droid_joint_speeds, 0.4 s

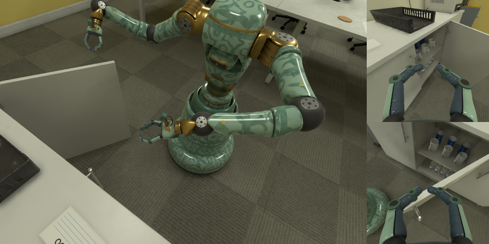R joints -4 48 62 96 -93 92 -150, 326 -488 779, 71 28 -64, 50 -85 18, 6, tips 0 -13 95, 0 4 94. L joints 102 35 -105 98 25 -8 152, 534 -40 796, 52 -79 -32, -84 -54 -4, 18, tips 0 17 96, 0 -11 95. Torso joints 167. Camera 741 174 1234, -56 -26 -79, -53 84 11

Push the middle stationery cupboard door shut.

[0.05, 0.56, -0.33, -0.51, -0.19, -0.03, -0.37, 0.87, 0.000, -0.029, 0.019, 0.000, 0.064, 0.040, 0.02, -0.58, 0.06, -0.63, 0.58, -0.47, -0.19, 0.65, 0.000, 0.038, 0.013, 0.000, -0.055, 0.021, -0.002]
